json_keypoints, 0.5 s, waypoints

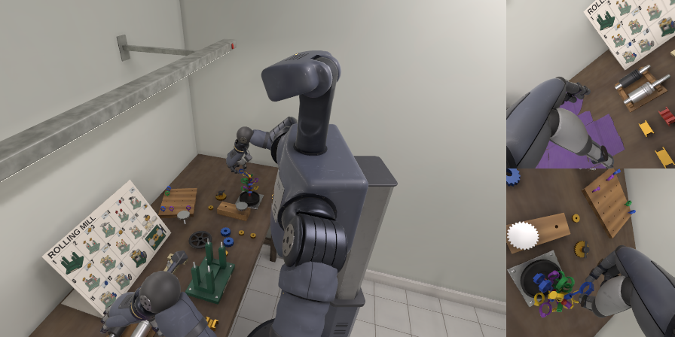R 242 -563 191, -35 -37 -86, 91 8 -41, 8, tips 15 30 125, 15 63 126, 7 44 66, -9 41 59, -21 40 54. L 455 239 289, 0 0 -100, -95 30 0, 96, tips 15 12 123, 21 -106 124, 4 -106 125, -13 -107 122, -28 -104 102. Base. Camera 190 622 981, -1 -84 -55, -100 0 1
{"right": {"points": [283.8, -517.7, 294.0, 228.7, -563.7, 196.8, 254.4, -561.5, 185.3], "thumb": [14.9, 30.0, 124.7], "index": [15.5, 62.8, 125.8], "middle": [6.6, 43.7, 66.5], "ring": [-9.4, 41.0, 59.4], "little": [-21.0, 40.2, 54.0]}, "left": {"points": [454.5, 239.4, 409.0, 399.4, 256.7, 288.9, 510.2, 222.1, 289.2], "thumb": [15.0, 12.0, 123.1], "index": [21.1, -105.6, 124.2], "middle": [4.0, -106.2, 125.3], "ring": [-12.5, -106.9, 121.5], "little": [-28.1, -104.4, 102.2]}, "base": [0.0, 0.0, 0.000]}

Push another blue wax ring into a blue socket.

{"right": {"points": [274.4, -518.8, 285.3, 223.3, -564.5, 186.3, 241.5, -562.9, 178.2], "thumb": [16.0, 37.6, 122.5], "index": [16.3, 56.3, 123.4], "middle": [6.5, 43.7, 66.3], "ring": [-9.6, 40.7, 59.8], "little": [-20.7, 40.2, 54.0]}, "left": {"points": [454.7, 239.4, 409.0, 399.6, 256.6, 288.9, 510.3, 222.1, 289.1]}, "base": [-0.1, 0.0, 0.000]}
